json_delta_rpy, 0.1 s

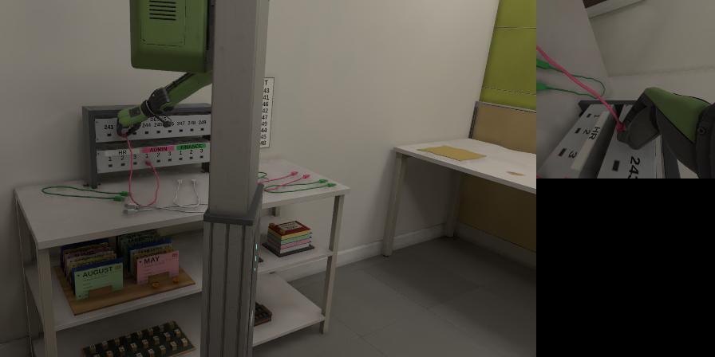R 398 -578 965, 47 -54 -70, 78 62 4, 2, tips 16 35 124, 16 59 125, 7 45 63, -10 43 56. Base. Camera -255 1065 1352, 6 -95 -30, -99 -8 7

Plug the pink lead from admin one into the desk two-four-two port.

{"arm": {"position": {"x": 0.5, "y": -1.4, "z": -0.4}, "rotation": {"roll": -0.1, "pitch": -0.2, "yaw": 0.1}, "grip": 0.00}}
